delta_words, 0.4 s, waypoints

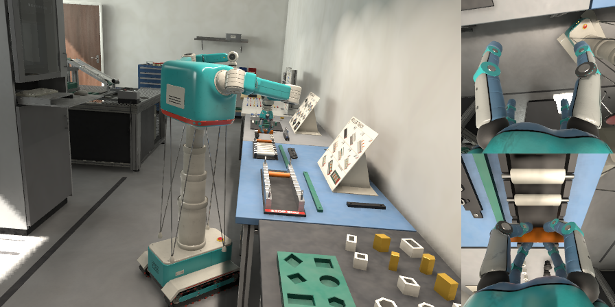R 234 459 2148, 0 100 0, -67 0 74, 28, tips 0 -21 122, 20 0 122, 0 21 122, -21 0 122. L 18 263 2503, 0 100 0, 59 0 -81, 126, tips 0 73 123, 73 0 123, 0 -73 123, -73 0 123. Base. Camera 559, 2 27 96, 100 -6 0

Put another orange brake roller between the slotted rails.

R right 1 close 15t500512495i482500491m500481490r518500491 L right 0 tipaway 0 B497500497
